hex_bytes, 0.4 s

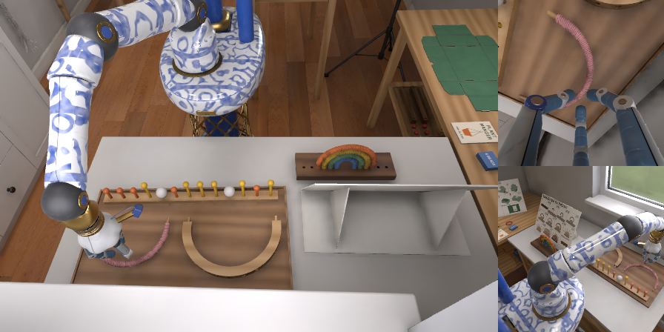R -351 749 309, 1 100 4, 0 4 -100, 22, tips 0 -19 147, 16 9 147, -16 9 147. Base. Camera 836, -4 81 59, 100 4 0

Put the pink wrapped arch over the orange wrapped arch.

7688A49C2800800800D99800800800800800800800800800800800800
